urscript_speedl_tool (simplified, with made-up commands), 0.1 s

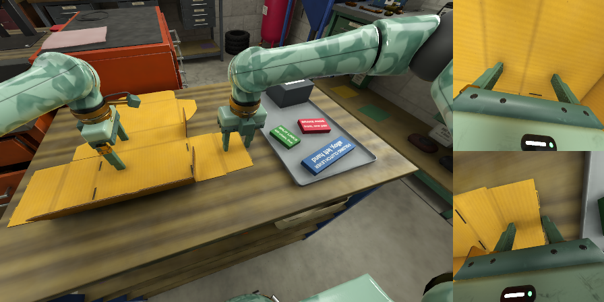R 29 363 331, -9 100 -2, 96 9 28, 55. L -294 363 310, 0 100 0, 28 0 -96, 100. Base. Head -16 50. Camera 378, 0 76 65, 100 0 0

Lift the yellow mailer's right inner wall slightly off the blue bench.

right: speedl(in_tool([-0.004, -0.016, 0.002, 0.00, 0.00, 0.00]), a=5)
right: rq_move(128)
left: speedl(in_tool([0.000, 0.000, 0.000, 0.00, 0.00, 0.00]), a=5)
left: rq_move(23)
set_base([0.000, 0.000, 0.00])
set_head([0.00, 0.00])
